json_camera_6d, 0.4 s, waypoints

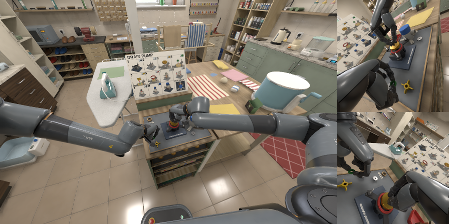R 35 48 658, -8 64 76, -71 -57 41, 0, tips 17 38 123, 24 53 125, 6 51 125, -13 41 60. L -87 146 631, 0 70 71, -38 66 -65, 4, tips 18 -33 107, 25 -61 109, 6 -46 63, -14 -43 56. Base. Head -6 46. Camera 619, 0 -70 -71
{"right": {"position": [0.035, 0.048, 0.658], "rotation": [-0.700, 0.508, -0.502, -0.710, -0.571, 0.412], "gripper": 0.000, "thumb": [0.017, 0.038, 0.123], "index": [0.024, 0.053, 0.125], "middle": [0.006, 0.051, 0.125], "ring": [-0.013, 0.041, 0.060]}, "left": {"position": [-0.087, 0.146, 0.631], "rotation": [0.924, 0.273, -0.266, -0.381, 0.656, -0.651], "gripper": 0.004, "thumb": [0.018, -0.033, 0.107], "index": [0.025, -0.061, 0.109], "middle": [0.006, -0.046, 0.063], "ring": [-0.014, -0.043, 0.056]}, "base": [0.000, 0.000, 0.000], "head": [-0.111, 0.794]}

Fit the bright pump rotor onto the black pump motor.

{"right": {"position": [0.035, 0.051, 0.664], "rotation": [-0.700, 0.509, -0.501, -0.710, -0.572, 0.411], "gripper": 0.000, "thumb": [0.017, 0.043, 0.122], "index": [0.024, 0.050, 0.124], "middle": [0.006, 0.049, 0.123], "ring": [-0.013, 0.041, 0.060]}, "left": {"position": [-0.087, 0.146, 0.631], "rotation": [0.924, 0.273, -0.266, -0.381, 0.656, -0.651], "gripper": 0.000, "thumb": [0.019, -0.037, 0.105], "index": [0.025, -0.056, 0.106], "middle": [0.006, -0.046, 0.063], "ring": [-0.013, -0.043, 0.056]}, "base": [0.000, 0.000, 0.000], "head": [-0.113, 0.794]}
